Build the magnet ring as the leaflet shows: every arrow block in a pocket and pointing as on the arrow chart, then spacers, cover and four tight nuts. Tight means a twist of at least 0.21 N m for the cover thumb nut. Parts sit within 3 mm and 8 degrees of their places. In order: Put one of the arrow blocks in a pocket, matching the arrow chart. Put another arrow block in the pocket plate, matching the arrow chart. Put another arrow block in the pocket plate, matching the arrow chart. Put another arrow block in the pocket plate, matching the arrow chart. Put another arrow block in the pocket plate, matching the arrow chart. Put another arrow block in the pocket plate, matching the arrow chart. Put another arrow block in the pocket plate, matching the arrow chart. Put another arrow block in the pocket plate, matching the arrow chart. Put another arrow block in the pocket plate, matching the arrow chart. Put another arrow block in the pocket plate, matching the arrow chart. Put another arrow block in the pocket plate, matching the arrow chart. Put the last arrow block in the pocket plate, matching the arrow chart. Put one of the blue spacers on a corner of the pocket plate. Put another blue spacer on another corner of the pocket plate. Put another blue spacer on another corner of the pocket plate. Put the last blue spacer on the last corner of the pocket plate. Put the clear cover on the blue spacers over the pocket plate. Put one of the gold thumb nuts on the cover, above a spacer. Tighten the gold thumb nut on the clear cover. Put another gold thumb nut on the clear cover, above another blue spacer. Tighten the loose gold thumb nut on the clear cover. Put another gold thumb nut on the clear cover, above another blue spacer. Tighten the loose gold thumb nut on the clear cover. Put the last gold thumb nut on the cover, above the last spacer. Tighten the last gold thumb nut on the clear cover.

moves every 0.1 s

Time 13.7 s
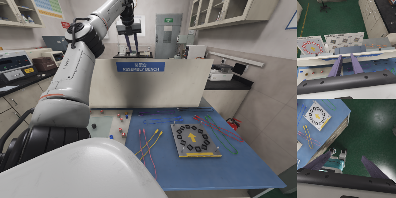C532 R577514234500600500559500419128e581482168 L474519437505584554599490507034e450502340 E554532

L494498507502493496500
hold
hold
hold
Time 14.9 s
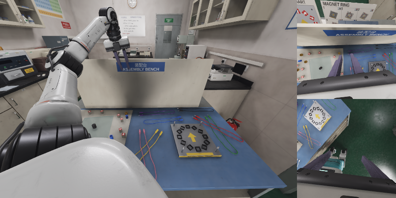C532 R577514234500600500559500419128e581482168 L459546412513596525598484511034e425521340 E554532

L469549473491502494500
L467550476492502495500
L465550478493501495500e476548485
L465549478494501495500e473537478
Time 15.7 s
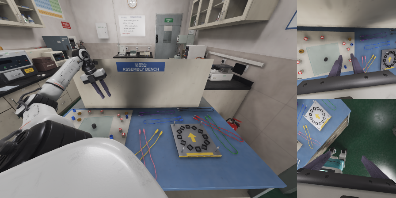C532 R577514234500600500559500419128e581482168 L426586391524597508596475511034e400553321 E554532

L448528474496501505500e474489466
L445523473496500507500e476481465
L443516474497500509500e480474469
L442510475497500510500e484472471
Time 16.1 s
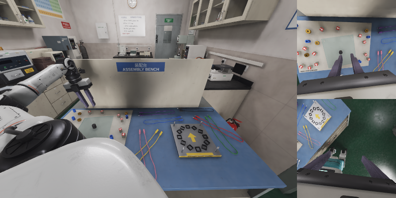C532 R577514234500600500559500419128e581482168 L402595380514599503598486512034e389546306 E554532

L446505477498500511500e490482477
L454501480499500511500
L468500486499500508500
L480500492499500505500
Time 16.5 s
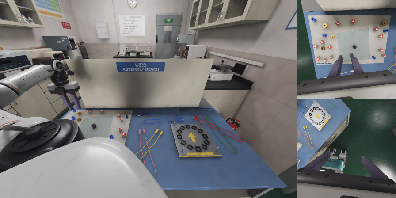C532 R577514234500600500559500419128e581482168 L384595372501600501599499512034e386540298 E554532

L491500497
hold
hold
L506503502
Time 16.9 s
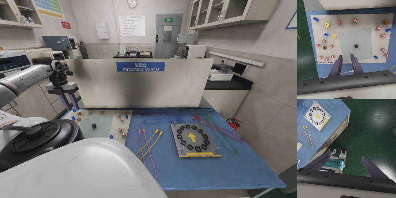C532 R577514234500600500559500419128e581482168 L383595372499600500599501512034e386539297 E554532

L514507504500499500500
L527513509500497500500
Re501500500 L538518513500496500500e505507514
L546521515500495500500e507508518
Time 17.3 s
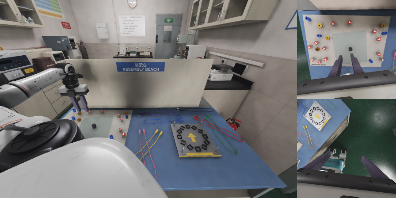C532 R577514234500600500559500419128e581482168 L396602376499600500599501517034e387541301 E554532

L549523517500494500500e510505522
L550524517500495499500e512505525
L551523517500495499500
L551523517500494499500
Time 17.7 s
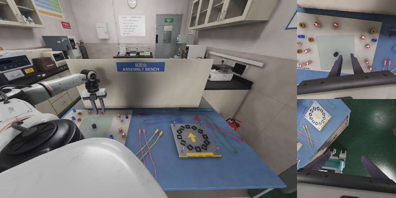C532 R577514234500600500559500419128e582482168 L416611383499600500597501524034e392543312 E554532

L551523516500494500500
L550523516500495500500
L547523516500495499500
L539523513501496499500
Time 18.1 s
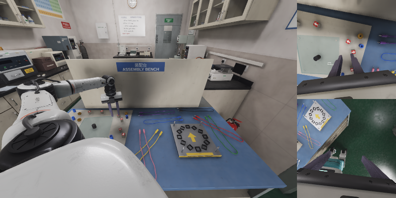C532 R577514234500600500559500419128e582482168 L440623391500600499594501533034e402542326 E554532

L529521510501497499500
L515517505
L505513502
L500507500
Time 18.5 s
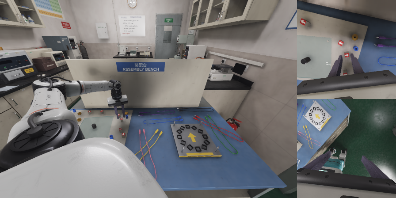C532 R577514234500600500559500419128e582482168 L446630393500600499594500535034e408542331 E554532

L499502500
hold
L500500500
L500501500
L500507501
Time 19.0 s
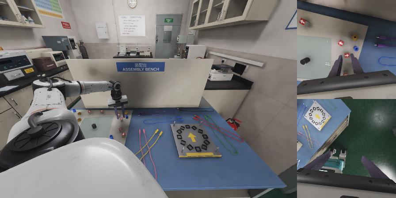C532 R577514234500600500559500419128e582482168 L446631393500600500594500535034e408542331 E554532

L501514501
L501516501
L501514501
L500508501
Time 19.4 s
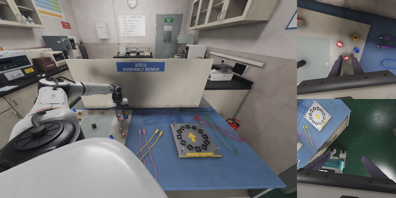C532 R577514234500600500559500419128e582482168 L446637393500600500594500535034e410542333 E554532

hold
hold
L500500500500500500466
hold
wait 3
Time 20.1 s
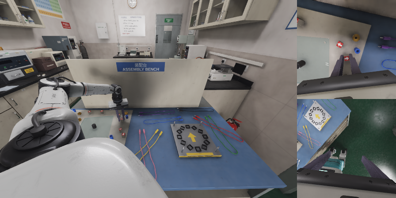C532 R577514234500600500559500419128e582482168 L446637393500600500594500535024e411542333 E554532

hold
hold
hold
L500492499
L502483499
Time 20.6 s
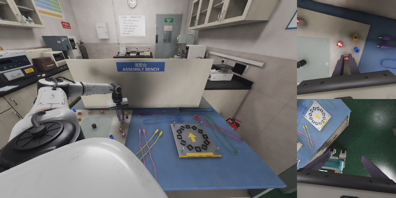C532 R577514234500600500559500419128e582482168 L446635393500600500594500535019e410542333 E554532

L507473497500503500500e495502495
L515469494500508500500e497502497
L531477489500516500500e503501503
L544489484499523501500
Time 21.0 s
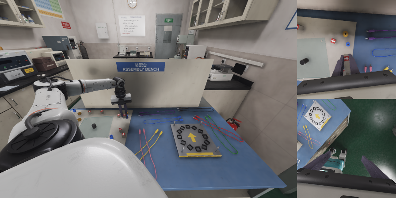C532 R577514234500600500559500419128e582482168 L456624390500600500598500517019e409542332 E554532

L551497481500527501500
L553500480500528500500
L553500480499528499500
L553500479499528499500
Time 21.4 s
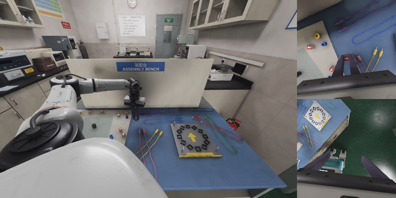C532 R577514234500600500559500419128e582482168 L480624381499600500597500475019e418541339 E554532

L553500479500528500500
L554500480500529500500e533497517
L554500480500528499500e537496516
Re501500499 L553500480500528499500e539496514
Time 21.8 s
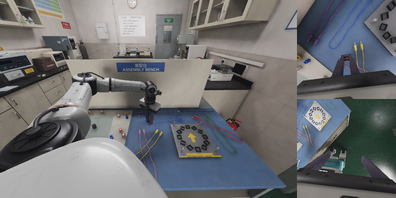C532 R577515234500600500559500419128e582482167 L503625372499600500577501436019e433541346 E554532

L553500480500528499500
L553499480500528500500
L553499480500528500500
L554500480500528499500
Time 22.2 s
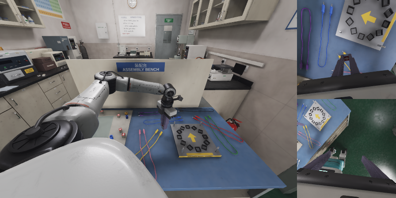C532 R577515234500600500559500419128e582482168 L527624363499600500542501409019e452541350 E554532

L552500481499527499500
L549500481500526500500e547499498
L542501484500522499500e539498496
L531503489500516499500
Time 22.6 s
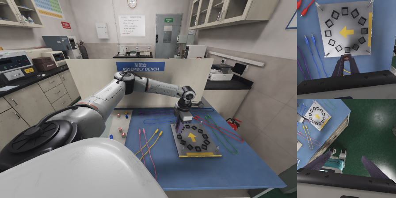C532 R577514234500600500559500419128e581482168 L547624355499600500507500400019e473540349 E554532

L517508494500509499500
L506511498
L500508500
hold
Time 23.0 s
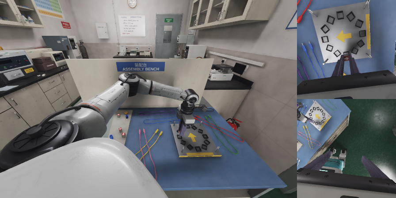C532 R577514234500600500559500419128e582482168 L550628354500600500502500400019e477542348 E554532

hold
hold
L500503500
L500506501
L500509500500501500500
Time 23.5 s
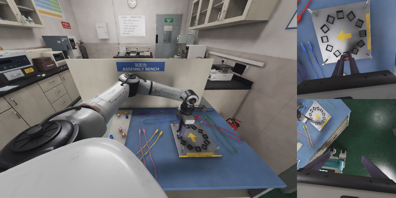C532 R577514234500600500559500419128e582482168 L550629354500600500502500400019e477543348 E554532

L500509500
L500508500
L500507500
L500507500
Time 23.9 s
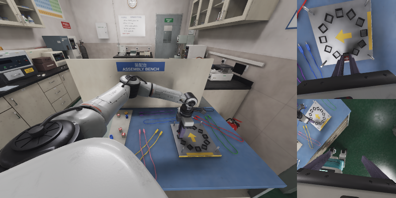C532 R577514234500600500559500419128e582482168 L550633354500600500501500400019e478545348 E554532

L500506501
L500504500
hold
hold
